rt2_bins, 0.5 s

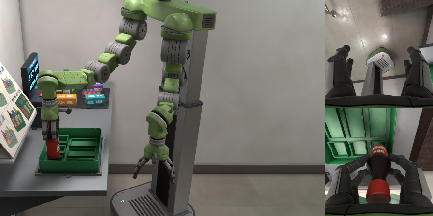R 609 90 160, 0 0 -100, 43 90 0, 38, tips 19 -27 145, 18 27 146, -18 26 146, -18 -26 145. L 323 488 125, 0 0 -100, 79 -62 0, 126, tips 18 74 147, 18 -74 147, -18 -74 147, -18 74 147. Base. Camera 938 1430 968, -50 -75 -44, -85 52 8

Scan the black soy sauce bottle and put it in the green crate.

0 128 127 96 128 128 128 208 128 128 128 128 128 128 128 128 128 128 128 128 128 128 128 128 128 128 0 128 128 128 128 128 128 128 128 128 128 128 128 128 128 128
